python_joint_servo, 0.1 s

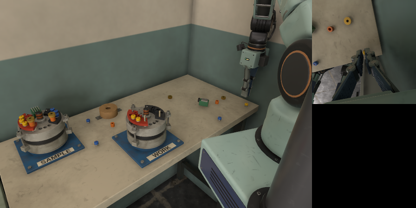R joints 14 47 -21 96 23 41 -68, 488 -256 68, 0 0 -100, 36 -93 0, 8. Torso joints 377. Base. Camera -203 349 513, 82 -25 -52, -29 -96 0
arm.servo_j([0.247, 0.827, -0.360, 1.677, 0.404, 0.711, -1.180])
arm.gripper.move(0.008)
torso.move(0.377)
base.move(0.000, 0.000, 0.000)

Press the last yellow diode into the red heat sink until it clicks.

arm.servo_j([0.259, 0.847, -0.348, 1.685, 0.413, 0.683, -1.188])
arm.gripper.move(0.009)
